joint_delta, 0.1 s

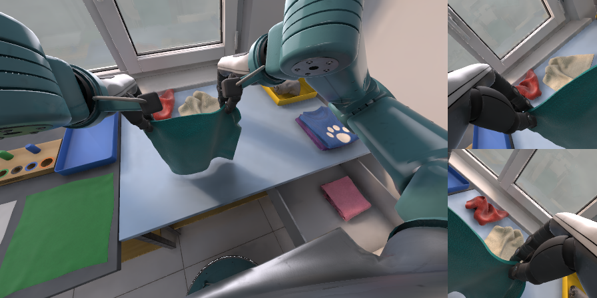R joints 82 35 -42 140 51 -115 71, 472 -130 967, 14 11 -98, 99 7 14, 0, tips 14 37 126, 21 52 126, 3 50 126. L joints 102 25 -68 132 55 -107 91, 473 41 968, 13 -12 -98, -99 7 -14, 0, tips 16 -39 125, 22 -53 126, 4 -51 126. Torso joints 163. Base. Head -20 54. Camera 203 -25 1204, 55 -20 -81, -34 -94 0

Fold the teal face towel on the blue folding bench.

Rt503518493i499488495m502494496 Lt501482494i498513495m501505497
